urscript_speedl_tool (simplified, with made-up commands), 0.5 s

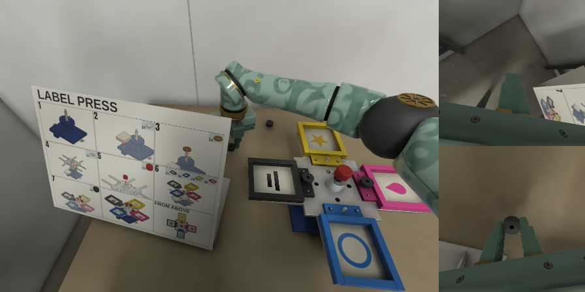R 36 446 389, 1 100 1, 96 -1 28, 24. L -503 304 167, -28 90 32, 75 -1 66, 0. Base. Head 4 49. Camera 491, 0 76 65, 100 0 0

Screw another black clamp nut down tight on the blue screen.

right: speedl(in_tool([-0.128, 0.074, -0.189, -0.01, 0.00, -1.39]), a=5)
right: rq_move(255)
left: speedl(in_tool([0.000, 0.000, 0.000, 0.00, 0.00, 0.00]), a=5)
left: rq_move(254)
set_base([0.000, 0.000, 0.000])
set_head([0.00, 0.00])
